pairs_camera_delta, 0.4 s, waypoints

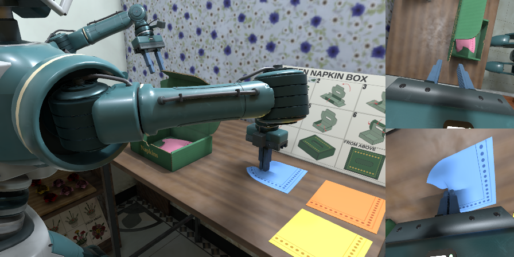R 214 112 822, 3 94 34, 66 24 -71, 2. L -132 -219 1020, 33 94 4, -71 27 -65, 37. Base. Camera 421, -1 -93 -37

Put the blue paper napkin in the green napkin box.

R: position x=-21 y=-107 z=-40 rotation rx=+0.6 ry=+0.2 rz=-0.7 grip=+1 | L: position x=+1 y=+0 z=+1
